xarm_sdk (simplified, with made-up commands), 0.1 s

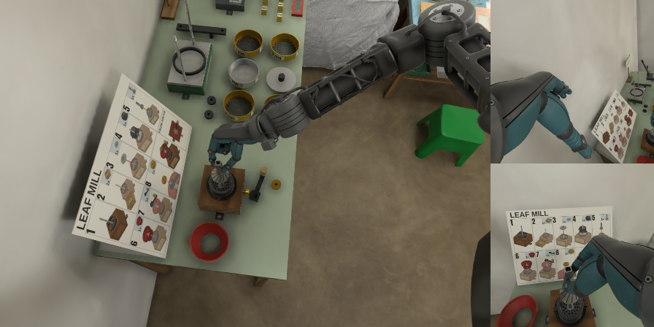R 536 -311 220, 24 50 -83, 92 -39 3, 6, tips 17 31 124, 17 59 126, 7 45 62, -10 43 55. L 650 40 703, 3 -33 -94, -77 60 -23, 96, tips 15 12 123, 21 -106 124, 4 -106 125, -13 -107 122. Camera 439 7 1022, 4 -38 -92, -99 -12 1
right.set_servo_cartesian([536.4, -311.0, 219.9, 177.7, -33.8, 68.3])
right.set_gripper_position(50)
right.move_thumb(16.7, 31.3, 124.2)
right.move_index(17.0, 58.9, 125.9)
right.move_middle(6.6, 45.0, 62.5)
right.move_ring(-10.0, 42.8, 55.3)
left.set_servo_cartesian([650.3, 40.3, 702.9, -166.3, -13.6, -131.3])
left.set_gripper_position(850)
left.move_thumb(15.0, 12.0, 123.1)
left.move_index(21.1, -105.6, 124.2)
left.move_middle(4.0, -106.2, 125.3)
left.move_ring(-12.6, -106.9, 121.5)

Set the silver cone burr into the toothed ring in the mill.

right.set_servo_cartesian([536.6, -311.1, 208.8, 177.7, -33.6, 67.3])
right.set_gripper_position(0)
right.move_thumb(18.0, 47.9, 119.0)
right.move_index(18.8, 42.6, 119.7)
right.move_middle(6.6, 45.0, 62.4)
right.move_ring(-9.9, 42.4, 55.7)
left.set_servo_cartesian([650.4, 40.4, 703.0, -166.3, -13.6, -131.3])
